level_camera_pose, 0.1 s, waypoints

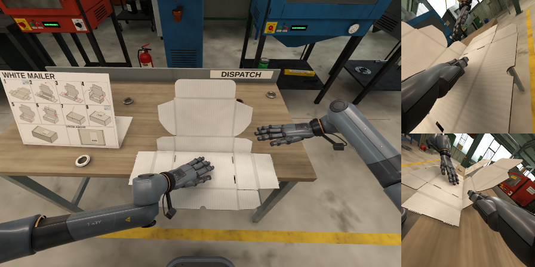R 313 573 406, -26 97 -4, -93 -24 26, 28, tips 58 103 74, 33 142 97, 6 153 101, -22 145 97. L -32 633 281, 16 98 15, -72 22 -66, 24, tips 58 -103 74, 33 -141 98, 6 -145 108, -22 -142 100. Base. Head 0 50. Camera 1414, 0 77 64, 100 0 0
R578643352474597496407476526028t500500500i500500500m500500500r500500500 L492658320516598515428522434024t500500500i500500500m500500500r500500500 B500500500 E500500

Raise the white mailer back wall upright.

R585643345471596506408470527029t499500500i500501500 L490657322517598513423521440026t501500500i500499500m500495495r500498498 E503500
